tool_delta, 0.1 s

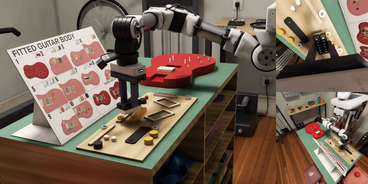R -45 378 1018, -1 100 0, -68 -1 73, 37. Base. Camera 1335, -2 32 95, 100 5 0

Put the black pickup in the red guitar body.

R450526490501499514491 B500500500
